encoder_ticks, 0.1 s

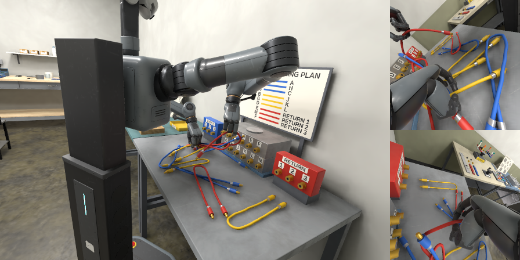R joints 79 111 -91 126 -75 96 13, 311 -343 1016, 18 6 -98, -95 -26 -19, 0, tips 17 36 106, 24 52 107, 6 45 63, -14 43 57. L joints 69 30 -89 82 -64 52 104, 398 -105 862, 1 -1 -100, 55 84 0, 0, tips 18 -35 108, 25 -54 110, 6 -45 63, -14 -43 56. Torso joints 686. Base. Camera -492 -557 1279, 85 43 -30, 47 -88 8
2946,3312,1013,3486,1192,3141,2195,0,17,36,106,24,52,107,6,45,63,-14,43,57,2837,2394,1040,2976,1321,2635,3227,0,18,-35,108,25,-54,110,6,-45,63,-14,-43,56,686,0,0,2048

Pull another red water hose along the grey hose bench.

2940,3343,1012,3492,1194,3141,2189,0,20,56,96,23,35,96,6,45,63,-14,43,57,2837,2396,1040,2978,1321,2635,3228,0,21,-55,95,23,-33,94,6,-45,64,-13,-42,57,686,0,0,2048
